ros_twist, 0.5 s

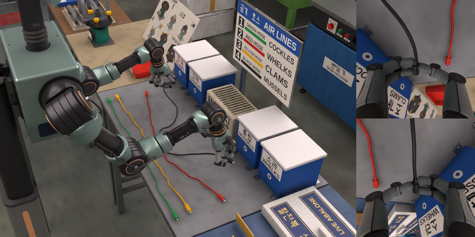R 612 -194 79, 27 -10 -96, 83 53 18, 8, tips 0 -13 129, 12 11 131, -12 12 131. L 598 352 80, 25 12 -96, -84 53 -15, 7, tips 0 13 130, 12 -10 130, -12 -12 132. Base. Camera -55 -1173 1202, 34 71 -62, 91 -42 0

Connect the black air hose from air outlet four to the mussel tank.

right_twist: {linear: {x: 0.021, y: 0.066, z: 0.009}, angular: {x: 0.11, y: -0.12, z: 0.67}}
right_gripper: {position: 0.000}
right_thumb: {thumb_x: 0.000, thumb_y: 0.000, thumb_z: 0.000}
right_index: {index_x: 0.000, index_y: 0.000, index_z: 0.000}
right_middle: {middle_x: 0.000, middle_y: 0.000, middle_z: 0.000}
left_twist: {linear: {x: 0.033, y: -0.184, z: 0.016}, angular: {x: -0.09, y: -0.09, z: -0.67}}
left_gripper: {position: 0.000}
left_thumb: {thumb_x: 0.000, thumb_y: 0.000, thumb_z: 0.000}
left_index: {index_x: 0.000, index_y: 0.000, index_z: 0.000}
left_middle: {middle_x: 0.000, middle_y: 0.000, middle_z: 0.000}
cmd_vel: {linear: {x: 0.000, y: 0.000}, angular: {z: 0.000}}
